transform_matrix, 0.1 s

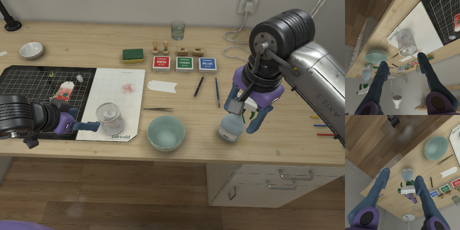R 445 -304 317, 0 0 -100, 81 58 0, 60. L 493 108 195, 49 -30 -82, 52 85 0, 70. Camera 158 -144 740, 55 0 -83, 3 -100 2
right matrix: -0.581 0.814 -0.002 0.445 0.814 0.581 0.004 -0.304 0.004 0.000 -1.000 0.317; gripper: 0.060
left matrix: -0.699 0.523 0.488 0.493 0.429 0.853 -0.298 0.108 -0.572 0.001 -0.821 0.195; gripper: 0.070

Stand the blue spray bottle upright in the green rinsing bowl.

right matrix: -0.334 0.942 0.002 0.471 0.942 0.334 0.002 -0.315 0.002 0.003 -1.000 0.313
left matrix: -0.702 0.523 0.483 0.476 0.431 0.852 -0.297 0.113 -0.567 0.000 -0.823 0.201
